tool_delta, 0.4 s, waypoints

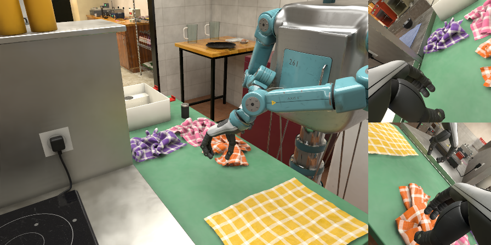R 229 518 998, -7 100 -6, -74 -9 -67, 36, tips 15 21 125, 21 72 125, 4 72 125. L 97 488 767, 0 100 -1, 94 0 -34, 36, tips 15 -21 124, 21 -72 125, 4 -72 125. Base. Camera 601, -1 44 90, 100 3 0

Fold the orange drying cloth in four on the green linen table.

R500502477500500500501t500499500i500500501m500500500 L499500479500500500501t500500500i500500500m500499500 B500500500
